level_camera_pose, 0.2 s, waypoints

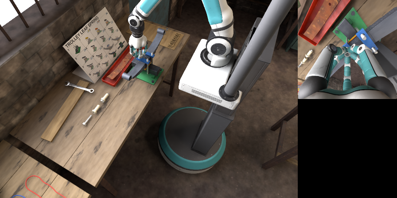R -64 890 880, 0 100 0, 80 0 -59, 13, tips 0 -14 146, 13 -4 146, 9 12 146, -9 12 146, -14 -4 146. Base. Camera 1923, 0 85 53, 100 0 0
R484723470500600500580500441013t500500500i500500500m500500500r500500500l500500500 B500500500

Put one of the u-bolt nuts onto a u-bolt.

R484725470500600500580500440000t500508496i487504492m491489492r509488492l512507493
